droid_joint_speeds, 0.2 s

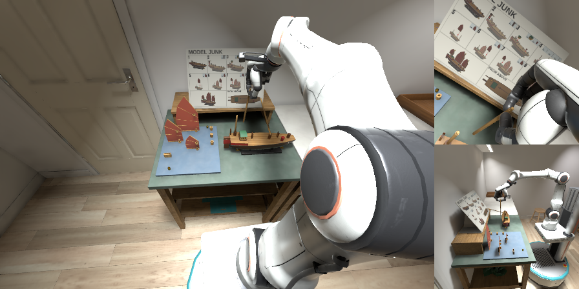R joints 15 -6 99 -2 54 -29, 620 -85 296, 9 3 -100, 99 -8 8, 0, tips 25 53 154, 26 77 156, 9 64 89, -15 61 80, -31 59 74. Torso joints 382. Base. Head -8 47. Camera 20 145 648, 67 -10 -73, -14 -99 0

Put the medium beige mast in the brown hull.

[0.54, 0.01, -0.12, 0.32, 0.29, -0.76, 1.00, 0.000, 0.000, 0.000, 0.000, 0.000, 0.000, 0.000, 0.000, 0.000, 0.000, 0.000, 0.000, 0.000, 0.000, 0.000, 0.000, 0.000, 0.000, 0.00, 0.00, 0.00]
